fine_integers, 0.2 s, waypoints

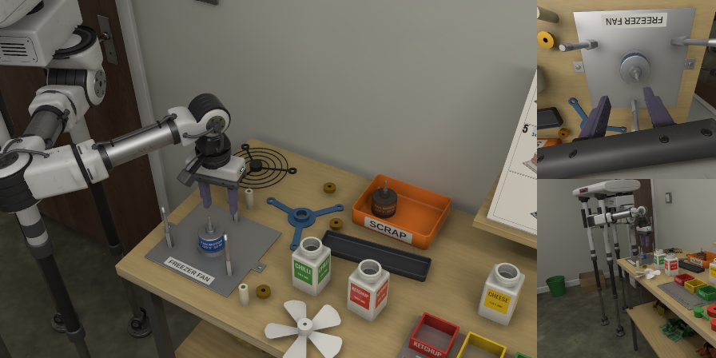R 590 -184 115, 0 0 -100, -98 21 0, 49. Base. Camera 883 -1124 998, -15 75 -64, 99 16 -5
58955,-18444,11468,-19772,24401,28,4871,0,0,0

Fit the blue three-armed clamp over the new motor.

62890,-15963,10575,-23047,21338,36,4785,-7,-3,-1
